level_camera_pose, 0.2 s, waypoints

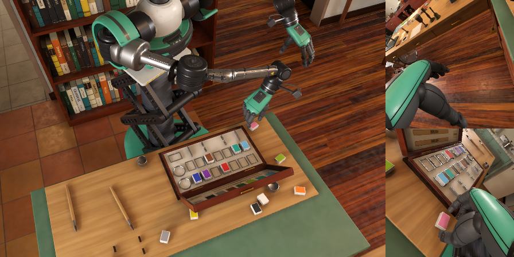R 240 1034 836, 0 100 0, -78 0 -62, 26, tips 15 18 125, 15 75 126, 7 44 74, -10 40 66, -22 39 60. L 409 927 1083, 1 100 0, -73 1 69, 96, tips 15 12 123, 21 -106 124, 4 -106 125, -13 -107 122, -28 -104 102. Base. Camera 1075, 0 79 61, 100 0 0
R560759459500600500422500438026t500500500i500500500m500500500r500500500l500500500 L602732521501600500427501569096t500500500i500500500m500500500r500500500l500500500 B500500500

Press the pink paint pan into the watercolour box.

R560761459500600500422500438026t500499500
